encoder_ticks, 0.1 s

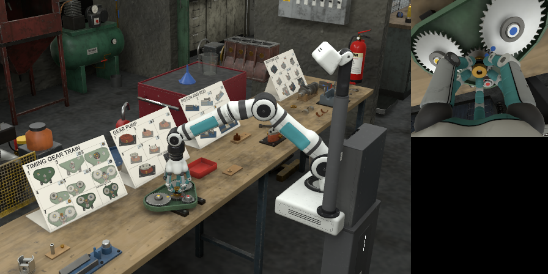R joints -29 41 78 0 61 -166, 614 314 79, 0 0 -100, -96 -27 0, 36, tips 0 -26 147, 25 -8 147, 15 21 147, -15 21 147, -25 -8 146. Torso joints 627. Base. Camera -727 1859 1247, 55 -72 -41, -79 -61 0
1713,2517,2931,2048,2744,158,36,0,-26,147,25,-8,147,15,21,147,-15,21,147,-25,-8,146,627,0,0,2048

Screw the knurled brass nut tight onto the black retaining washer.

1713,2516,2933,2048,2743,161,32,0,-23,147,21,-7,147,13,18,147,-14,19,147,-24,-7,147,627,0,0,2048
